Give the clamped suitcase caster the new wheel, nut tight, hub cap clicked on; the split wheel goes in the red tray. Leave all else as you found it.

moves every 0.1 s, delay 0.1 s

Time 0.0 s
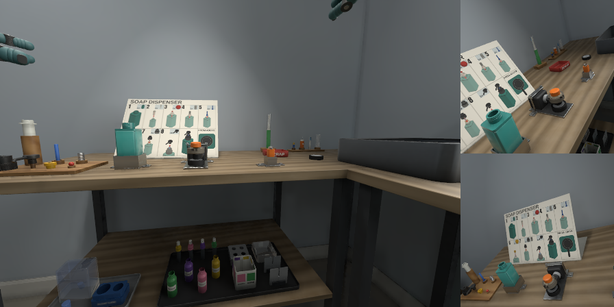C507 R530440317446506584580535549126t500425646i512574647m488574647e577509262 L415469317567507574568535435126t500575645i512426647m488426647e390528238 E535507

hold
R500497500 L500497500e498493492
R499489499e498489500 L500490499e496480480
R499480498501500500500e497481499 L499482499e494468476
R500475499e498476498 L499477499501500500500e493464479
R500475500e498475498 L500476500e493465483
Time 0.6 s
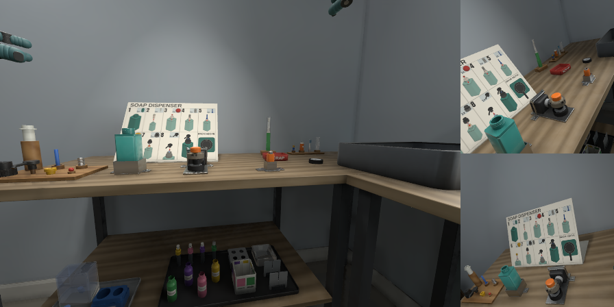C507 R528438317447506585581535548126t500425646i512574647m488574647e574509262 L414467319568507573567535435126t500575645i512426647m488426647e385524234 E535507

R500479500e498478496 L501479500500500500500e494469486
R501488501499500500500e498487493 L501486501499500500500e497475488
R502498502 Le499485491
L500501501
R500501501 L500501500
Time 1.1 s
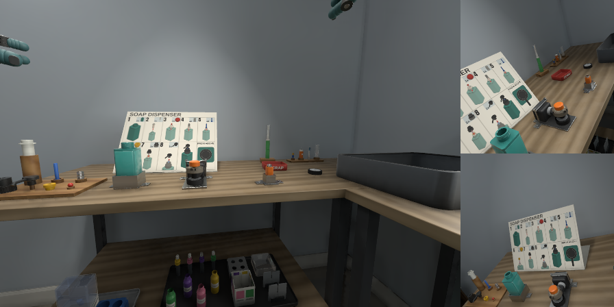C508 R527441315448506585581535547126t500425646i512574647m488574647e571510256 L413470317568507573567535434126t500575645i512426647m488426647e381520225 E535507

hold
hold
B501500501
B508500505
B521501513
B534502521
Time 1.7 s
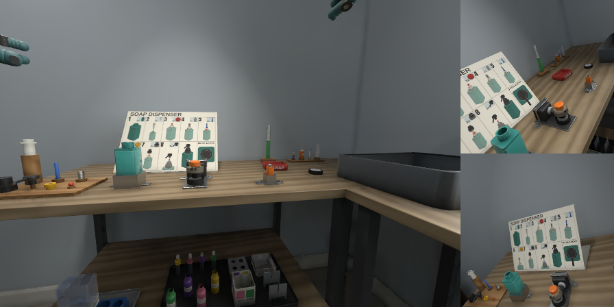C507 R527441315448506585581535547126t500425646i512574647m488574647e572510258 L413470317568507573567535434126t500575645i512426647m488426647e382519225 E535507

B546502529
B555503534
B560504537
B561504538
B559504538
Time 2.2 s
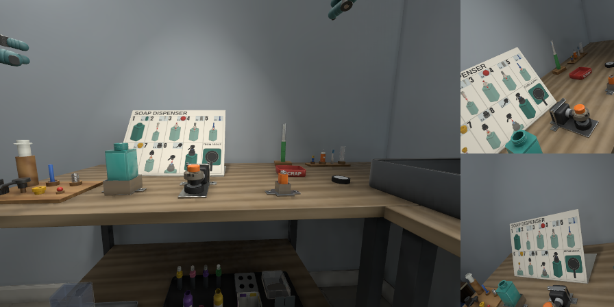C507 R529441318448506585581535547126t500425646i512574647m488574647e575510264 L415470321568507573567535434126t500575645i512426647m488426647e385520229 E535507

B554503535
B546503529
B535502522
B522501514
hold
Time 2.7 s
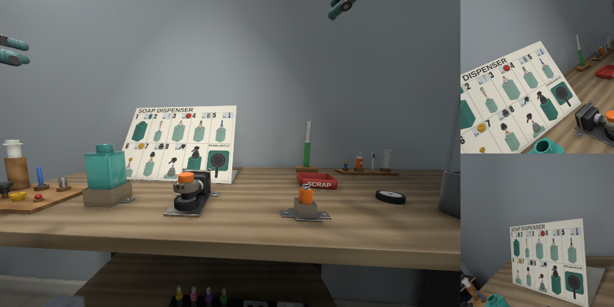C507 R531440317446507584580535549126t500425646i512574647m488574647e576509259 L417469317567507574568535435126t500575645i512426647m488426647e386518223 E535507

hold
hold
hold
hold
hold
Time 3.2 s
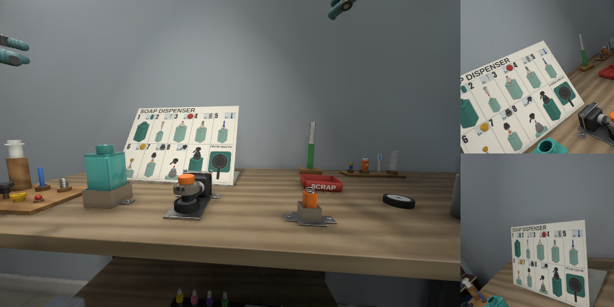C507 R528442318447506584580535548126t500425646i512574647m488574647e574511260 L414471319567507574567535435126t500575645i512426647m488426647e383520226 E535507

hold
E498502
E485513
E465529
E452540
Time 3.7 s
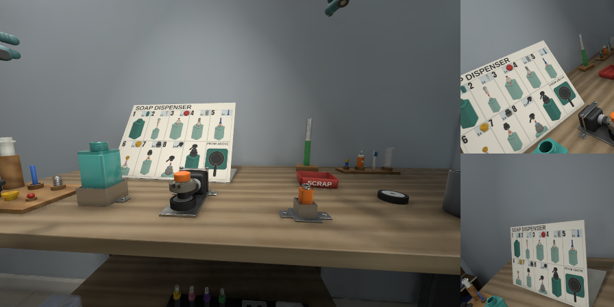C508 R530442315446506584580535549126t500425646i512574647m488574647e576511258 L416471315566507574568535436126t500575645i512426647m488426647e386521221 E533509

E459534
hold
hold
hold
hold
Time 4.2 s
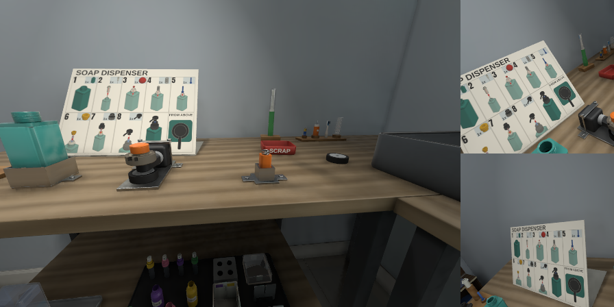C517 R513437319431506572569535563126t500425646i512574647m488574647e568506271 L400466297551507585579535450126t500575645i512426647m488426647e389516200 E524516

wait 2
R499500499499501498500t500501500i500499500m500499500 L502501503500500504500t500498500i500502500m500502500
R498499498498502496500t500510500i500490500m500490500 L504502506499501509500t500490500i500510500m500510500
R497499498497504494500t500512500i500488500m500488500 L505503509499502513500t500488500i500512500m500512500
R496501497496504493500t500511499i500489499m500489499 L506504511499502515500t500489500i500511500m500511500
R495502496495504493500t500508499i500490499m500490499 L508504512499502517500t500492500i500511500m500511500
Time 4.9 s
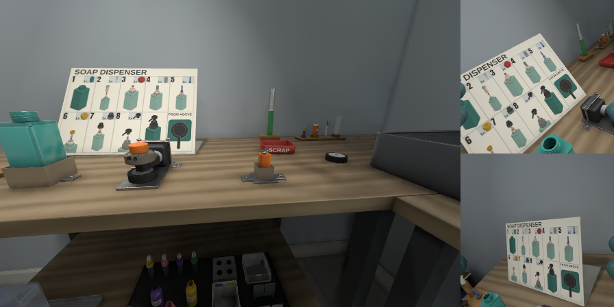C517 R512437318434512574573533560115t500434646i512565647m488565647e569503273 L401467299551514585574543448115t500566646i512435647m488435647e386513201 E524517

R496504495495505492500t500506500i500489500m500489500 L510504512498503518500t500494500i500511500m500511500
R496506495495505491500t500506500i500488500m500488500 L510504511498504518500t500495500i500511500m500511500
R497507495495504492500t500506500i500488500m500488500e508481505 L511504511498504517500t500494500i500511500m500511500
R497509494495504492500t500507500i500488500m500488500e515480503 L512504511498505517500t500493500i500511500m500511500
R497510494495504492500t500508500i500495500m500495500e517478502 L512504511498505517500t500492500i500511500m500511500
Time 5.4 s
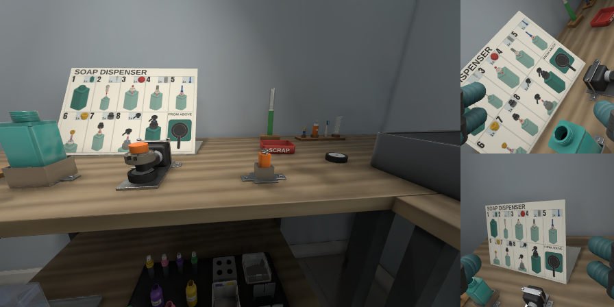C517 R510440316443528577582526551087t500445646i512548647m488548647e571493277 L406470306549533581553563443088t500556646i512451647m488451647e376503206 E524517

R497511494495504492500t500508500i500495500m500495500e516478501 L512504511498506517500t500492500i500511500m500511500
R498513494495504492500t500509500i500496500m500496500e516478500 L513504511498506517500t500491500i500512500m500512500
R498514493495504492500t500501500i500499500m500499500e514478500 L515504511498507516500t500491500i500511500m500511500
R498515494494504492500t500509499i500490499m500490499e512478500 L515504510498508516500t500491500i500505500m500505500
R498515494494504492500t500503500i500499500m500499500e510478500 L515504510498508516500t500489500i500504500m500504500
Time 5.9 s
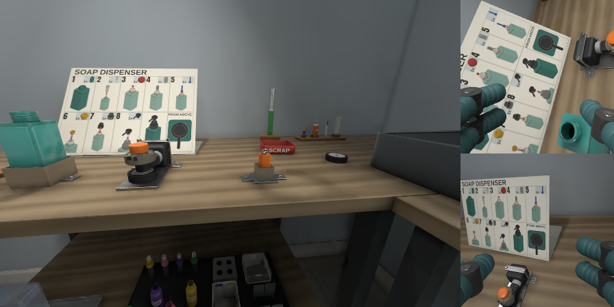C517 R509447312455543578589517542068t500455646i512540647m488540647e579482277 L413473311545551574524572435059t500544646i512468647m488468647e368489214 E524517

R499515494494504492500t500502500i500499500m500499500e509480500 L515505510498508516500t500489500
R500516494495503492500t500501500i500503500m500503500e508479498 L516505510497509515500t500490498i500510498m500510498
R500517494495503492500i500502500m500502500e507480498 L516505509497509515500t500497500i500501500m500501500
R500517495494503492500e506479498 L517506508497509514500t500499500i500499500m500499500
R500516496494503493500e505480498 L517506508497510514500
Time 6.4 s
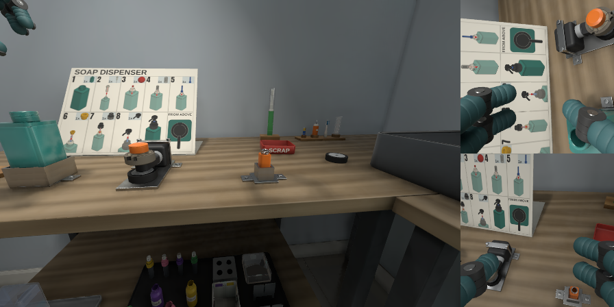C517 R508456309468556576594507534062t500459645i512538646m488538646e584470277 L421476316538567564491571430038t500530645i512475646m488475646e362474227 E524517

R501512496496503494500e504483498 L517506508496511514500
R501510497497502496500e501490499 L517507508496511514500
R501505499498501498500e501494499 L517508507496511513500
L518508506496512513500
L518509506495512512500
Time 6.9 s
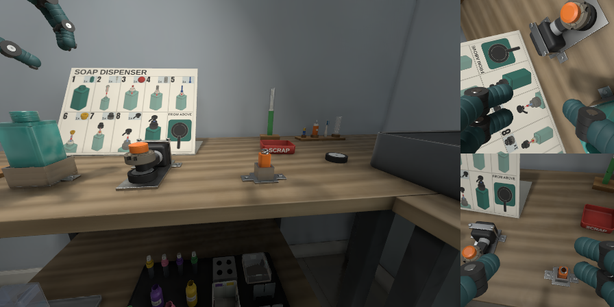C517 R509463307477564573595500530062t500460645i512539646m488539646e586463276 L429479320531579552462561430041t500530646i512472647m488472647e361461245 E524517

L518510506495512512500
L517510505495513512500
L517511504494513511500
L518512503494513510500
L518513503494513510500e515493534
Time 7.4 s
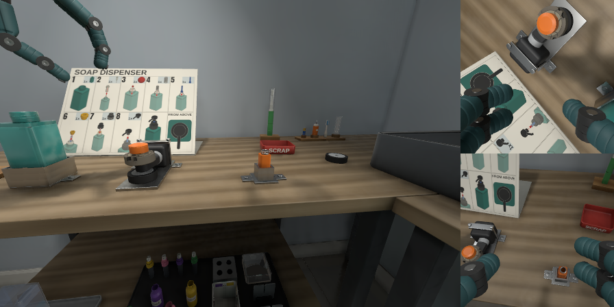C517 R509463307477564573596500530062t500460645i512539646m488539646e586463276 L439485323522591536432540439041t500530646i512472647m488472647e366451263 E524517

L517513503494513510500
L516514502494514509500
L516516501493514509500
L516516500493514508500
L516518500493515508500
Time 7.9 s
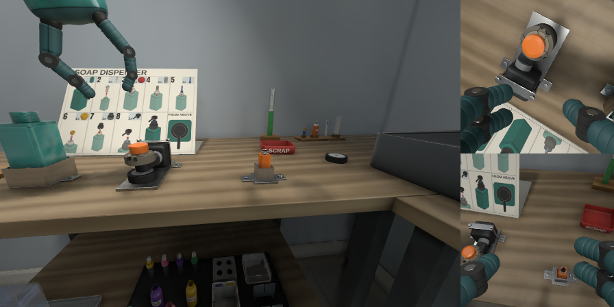C517 R509463307477564573596500530062t500460645i512539646m488539646e586463276 L448493324512597520413520455041t500530646i512472647m488472647e375447280 E524517

L515519499493514507500
L514519499492513507500
L512517499493512506500
L510513499495510504500
L507509499496507502500
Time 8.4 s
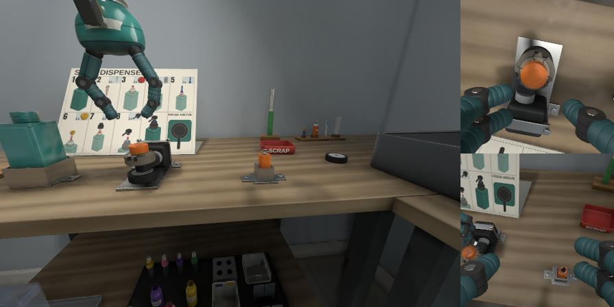C517 R509463307477564573596500530062t500460645i512539646m488539646e586463276 L456503323502600504403503478041t500530646i512472647m488472647e386444293 E524517

L503505499498503501500
hold
hold
hold
L500510499
L499520498500501500500
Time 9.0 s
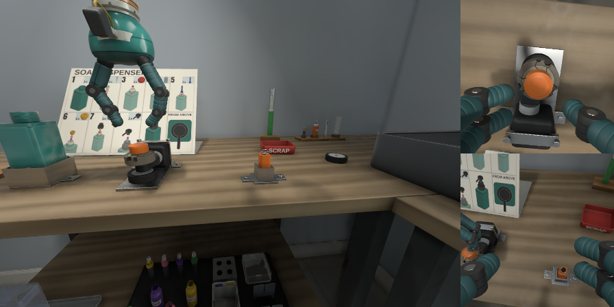C517 R509463307477564573595500530062t500460645i512539646m488539646e586463276 L457506323500600500401500484041t500530646i512472647m488472647e389443295 E524517

L499523498
L499520499
L500517499
L500514499
L500509500
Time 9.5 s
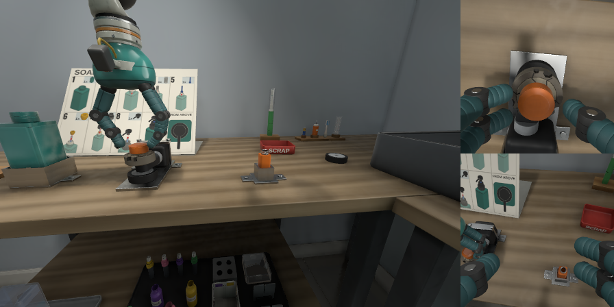C517 R509463307477564573596500530062t500460645i512539646m488539646e586463276 L457516322500600500401500485041t500530646i512472647m488472647e389445296 E524517

hold
hold
Lt500495500i500504500m500504500
Lt500488500i500512500m500512500
Lt500488500i500512500m500512500
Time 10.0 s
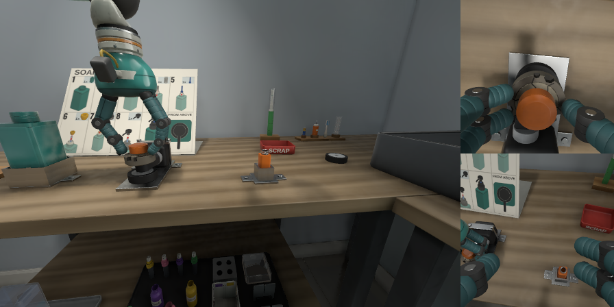C517 R509463307477564573596500530062t500460645i512539646m488539646e586463276 L457518322500600500401500485037t500528646i512474647m488474647e389445296 E524517

Lt500488500i500505500m500505500
Lt500487495i500510496m500510496
Lt500474487i500521491m500521491
Lt500464478i500530486m500530486
hold
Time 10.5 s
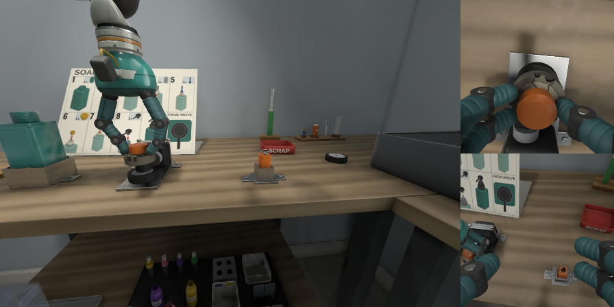C517 R509463307477564573595500530062t500460645i512539646m488539646e586463276 L457518322500600500401500485031t500523646i512476647m488476648e389445296 E524517

Lt500464480
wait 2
L500498500
L500496500
L500494500
R500500499 L500491500
L500487500
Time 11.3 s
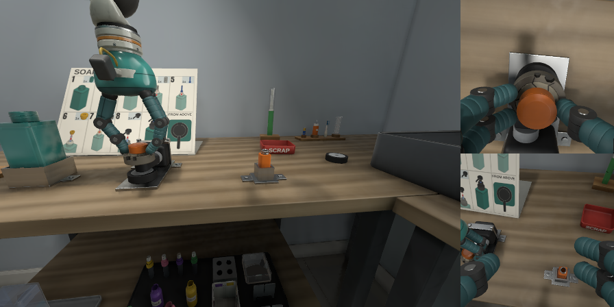C517 R509463308477564573596500530062t500460645i512539646m488539646e586463276 L457518322500600499401500485031t500523646i512476648m488475648e389445296 E524517

L500482500
L501482500
L501486500i500526489m500527488
L500492501500500501500
hold
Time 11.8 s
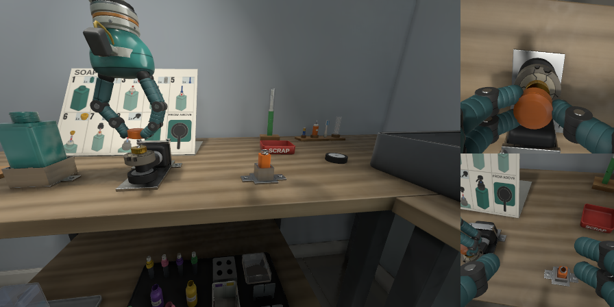C517 R509463307477564573595500530062t500460645i512539646m488539646e586463276 L457510322500600500401500485021t500518644i512481646m488480646e389444295 E524517

hold
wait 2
L505500500500504500500
L511499501500508500500
R500500500 L517499503500513500500
L521499503500516500500
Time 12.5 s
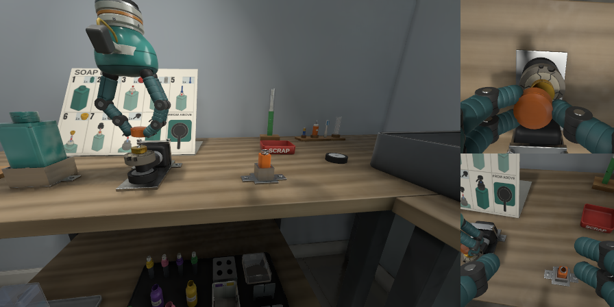C517 R509463307477564573596500530062t500460645i512539646m488539646e586463276 L459510322500600500401500489021t500518644i512481646m488480646e391443297 E524517

L523499503500517500500
L523499504500518500500
L523499504500518500500
L523499504500518499500
L522501503500519499500
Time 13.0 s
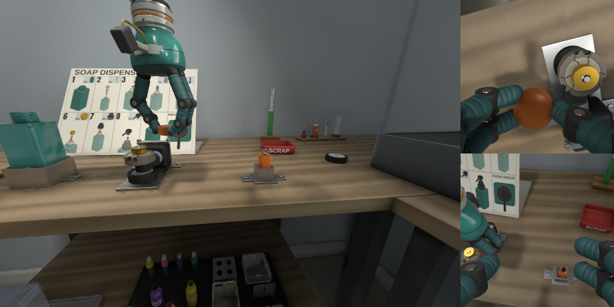C517 R509463307477564573596500530062t500460645i512539646m488539646e586463276 L471510324500600500403500523021t500518644i512481646m488480646e401441304 E524517

L519505503500518500500
L518514503501515500500
L516524503501511500500
L510535501500506500500
L504540500
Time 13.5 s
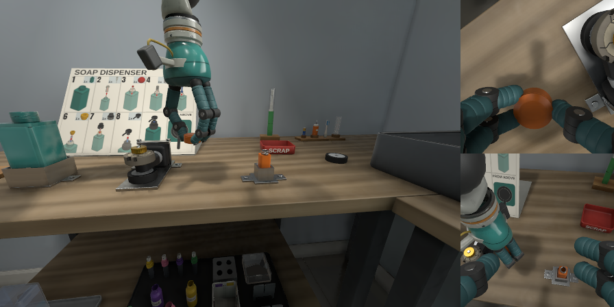C517 R509463307477564573596500530062t500460645i512539646m488539646e586463276 L481514326500600500413500549021t500518644i512481646m488480646e411442309 E524517

L500534500e508503504
L499525500e509501503
L500518500
L500514500t500475488i500520492m500521492
L500507500t500491497i500507498m500507498
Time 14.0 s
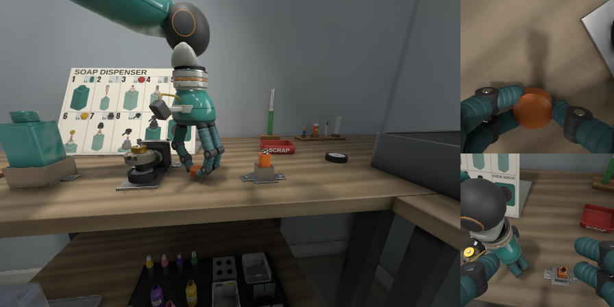C517 R509462307477564573596500530062t500460645i512539646m488539646e586463276 L483532326500600500414500551021t500518644i512481646m488480646e416444312 E524517

Lt500501500i500499500m500499500
Lt500502500i500498500m500498500
Lt500502499i500496500m500496500
hold
Li500496501m500496501
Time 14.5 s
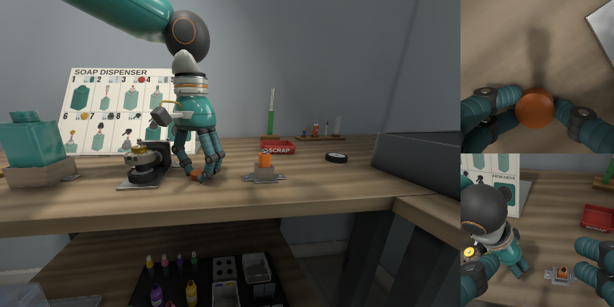C517 R509463307477564573595500530062t500460645i512539646m488539646e586463276 L483533327501600500414500551026t500522644i512479645m488478646e416445312 E524517

Lt500501500m500496501
Li500496501
Li500496501m500496501
Li500495501m500496501
Lm500496501
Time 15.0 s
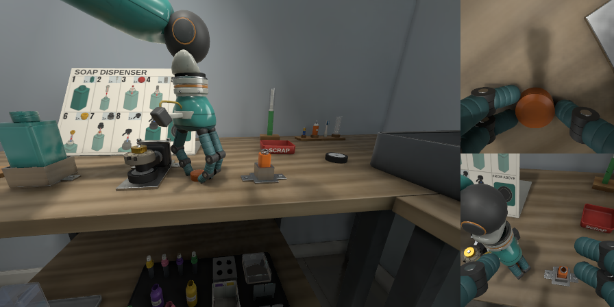C517 R509463307477564573595500530062t500460645i512539646m488539646e586463276 L483533327501600500414500551029t500523644i512478645m488477646e416445312 E524517

Li500495501m500496501
L500500500m500496501
L500489500m500496501
L500476500500501501500i500497501
L500465500500506501500t500501501i500500501m500501500
L500460499499512501500t500502501i500501500
